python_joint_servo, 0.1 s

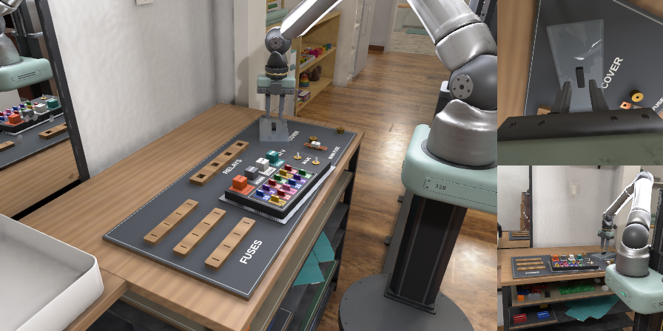R joints 130 45 37 101 -33 46 -102, -70 -516 76, 4 0 -100, -43 90 -2, 28. Torso joints 481. Base. Camera 948 -71 521, -77 -41 -49, -47 88 0
arm.servo_j([2.269, 0.793, 0.648, 1.763, -0.585, 0.797, -1.786])
arm.gripper.move(0.028)
torso.move(0.481)
base.move(0.000, 0.000, 0.000)

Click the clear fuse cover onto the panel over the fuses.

arm.servo_j([2.238, 0.800, 0.623, 1.766, -0.629, 0.786, -1.757])
